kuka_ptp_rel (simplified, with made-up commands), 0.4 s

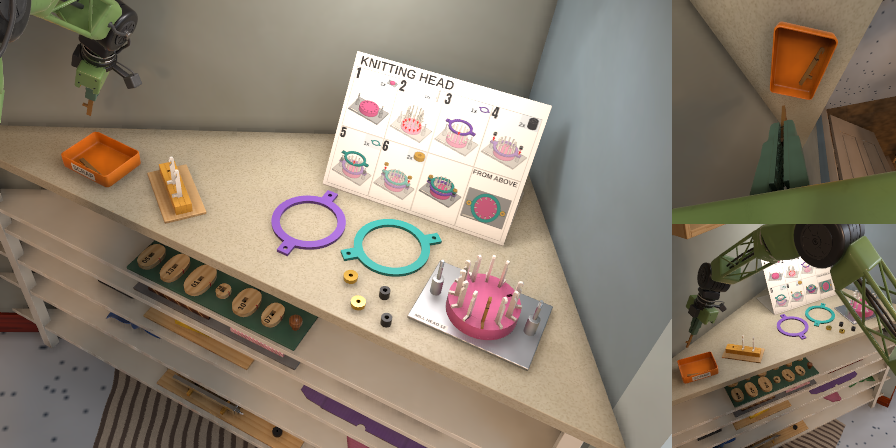R joints 6 44 83 33 42 -110, 1031 -22 179, 28 33 -90, -95 20 -23, 4. Torso joints 618. Camera -193 -433 1004, 71 -7 -70, -5 -100 5

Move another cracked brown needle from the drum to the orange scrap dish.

PTP_REL {A1 0.66, A2 4.82, A3 1.63, A4 11.85, A5 -2.47, A6 -16.13}
GRIP(0.0)
